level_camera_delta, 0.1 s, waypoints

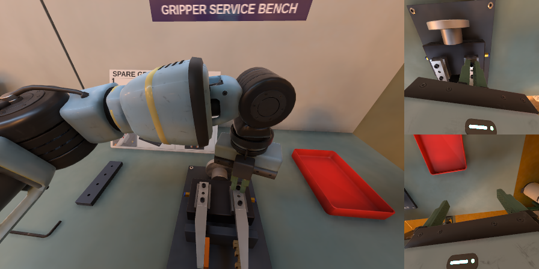R 458 188 116, 0 100 0, 100 0 0, 110. L 84 281 199, 1 100 0, 93 -1 -37, 9. Base. Head 0 35. Camera 373, 0 57 82, 100 0 0

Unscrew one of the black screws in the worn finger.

R500499500500500500500 L500500500499389500491 B500499500 E497500
